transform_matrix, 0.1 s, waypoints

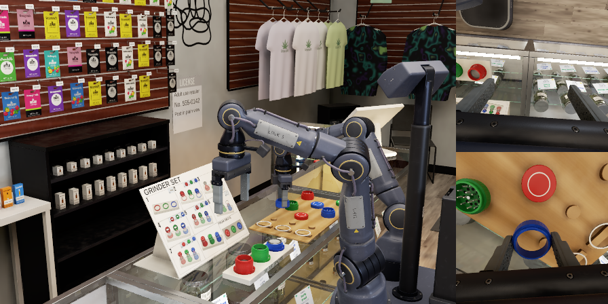R 538 -252 76, 0 0 -100, -66 75 0, 55. L 308 472 324, 0 0 -100, 0 100 0, 110. Base. Camera -368 1510 748, 54 -81 -23, -83 -55 0
right matrix: -0.748 -0.663 0.003 0.538 -0.663 0.748 0.001 -0.252 -0.003 -0.001 -1.000 0.076; gripper: 0.055
left matrix: -1.000 0.000 -0.002 0.308 0.000 1.000 0.001 0.472 0.002 0.001 -1.000 0.324; gripper: 0.110
base: 0.000 0.000 0.000

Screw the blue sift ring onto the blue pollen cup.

right matrix: -0.325 -0.946 0.001 0.518 -0.946 0.325 0.002 -0.205 -0.002 0.000 -1.000 0.086; gripper: 0.045
left matrix: -1.000 0.000 -0.001 0.309 0.000 1.000 0.001 0.471 0.001 0.001 -1.000 0.323
